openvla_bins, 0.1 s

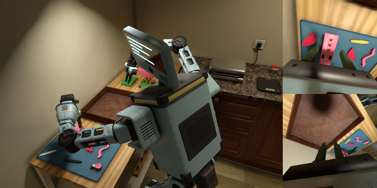R -102 -94 1427, -27 87 41, 47 49 -73, 24. L -440 206 1318, 3 82 57, 92 21 -34, 68. Base. Camera 1010, -3 -83 -56

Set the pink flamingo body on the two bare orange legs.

128 128 128 128 128 128 56 128 133 133 128 128 128 157 128 128 128
